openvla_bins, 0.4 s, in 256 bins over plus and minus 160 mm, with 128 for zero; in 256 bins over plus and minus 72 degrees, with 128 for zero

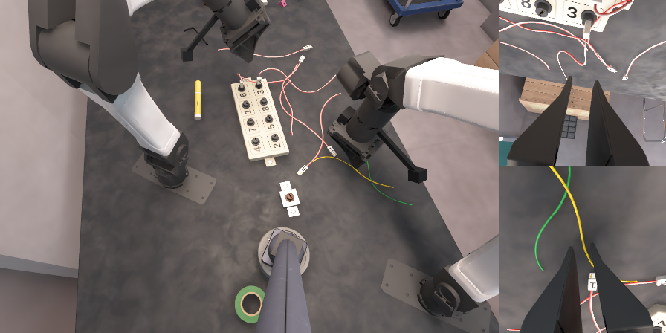R 249 -8 627, -5 39 92, -71 63 -31, 16. L -7 -261 648, 56 25 79, -21 -88 43, 20. Camera 593, 0 -44 -90

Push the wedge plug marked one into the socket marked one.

129 135 143 128 128 128 54 128 128 128 128 128 128 67
